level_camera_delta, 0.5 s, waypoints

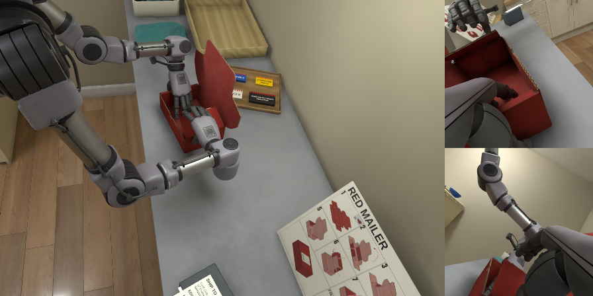R 1 875 726, -34 67 66, -31 -74 59, 91, tips 15 -10 124, 25 95 126, 5 98 125, -15 98 122, -37 92 108. L -78 972 911, -19 98 -4, -48 -5 88, 80, tips 14 -29 124, 27 -117 119, 5 -130 117, -18 -124 114, -39 -98 105. Base. Camera 986, 10 80 59, 99 -12 0

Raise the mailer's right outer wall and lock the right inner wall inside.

R501505496500500500486t500497499i498483499m500483500r502483500l503487501 L497506497502500503499t500499500i500500500m499501501r502501501l500500500 B500500500
